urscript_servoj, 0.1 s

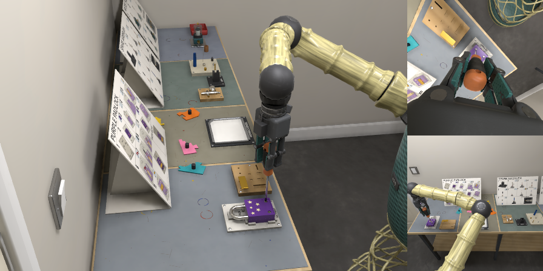R joints 112 22 94 107 -67 -96 -131, 588 91 193, 1 0 -100, -62 79 -1, 30. Torso joints 479. Base. Camera 679 1081 930, 7 -83 -56, -100 -8 -1
servoj([1.9578, 0.3831, 1.6431, 1.8710, -1.1726, -1.6703, -2.2859])
rq_move(186)
set_torso([0.479])
set_base([0.000, 0.000, 0.0000])

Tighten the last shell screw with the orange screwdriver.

servoj([1.9549, 0.3830, 1.6402, 1.8721, -1.1753, -1.6681, -2.2858])
rq_move(207)
